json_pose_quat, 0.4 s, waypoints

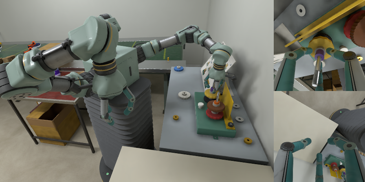R 379 -357 404, 0 0 -100, -34 94 0, 52, tips 0 -34 146, 30 17 146, -29 17 146. L 521 325 155, -8 13 -99, 38 -91 -15, 44, tips 0 30 146, 26 -15 146, -26 -15 146. Base. Camera 693 -618 736, -54 65 -54, 80 59 -10
{"right": {"position": [0.379, -0.357, 0.404], "rotation": [0.001, 0.174, -0.985, 0.000], "gripper": 0.052, "thumb": [0.000, -0.034, 0.146], "index": [0.030, 0.017, 0.146], "middle": [-0.029, 0.017, 0.146]}, "left": {"position": [0.521, 0.325, 0.155], "rotation": [0.072, -0.977, -0.199, 0.024], "gripper": 0.044, "thumb": [0.000, 0.030, 0.146], "index": [0.026, -0.015, 0.146], "middle": [-0.026, -0.015, 0.146]}, "base": [0.000, 0.000, 0.000]}

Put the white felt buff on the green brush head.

{"right": {"position": [0.380, -0.357, 0.404], "gripper": 0.051, "thumb": [0.000, -0.033, 0.147], "index": [0.029, 0.016, 0.146]}, "left": {"position": [0.521, 0.325, 0.199], "rotation": [0.069, -0.977, -0.203, 0.018], "gripper": 0.053, "thumb": [0.000, 0.035, 0.146], "index": [0.030, -0.017, 0.146], "middle": [-0.030, -0.017, 0.146]}}
